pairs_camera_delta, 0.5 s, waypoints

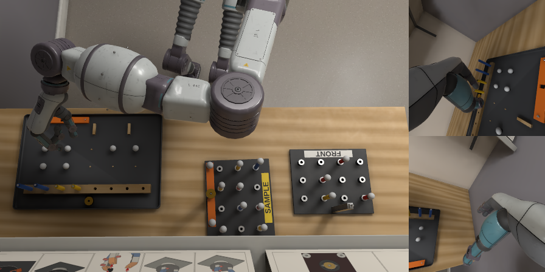R -650 -84 889, -1 27 96, -47 85 -24, 119, tips 21 -14 152, 30 130 154, 6 130 155. L -387 10 1044, 26 57 78, 66 -69 29, 15, tips 21 -33 153, 23 -83 155, 9 -54 93. Camera 1154, 0 -27 -96

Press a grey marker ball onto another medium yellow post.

R: position x=+0 y=+0 z=+0 rotation rx=+0.0 ry=+0.0 rz=+0.0 | L: position x=-37 y=+13 z=+72 rotation rx=-0.4 ry=-0.5 rz=+1.1 grip=-1 thumb thumb_x=+0 thumb_y=+0 thumb_z=+0 index index_x=+0 index_y=-1 index_z=+0 middle middle_x=+0 middle_y=+0 middle_z=+0
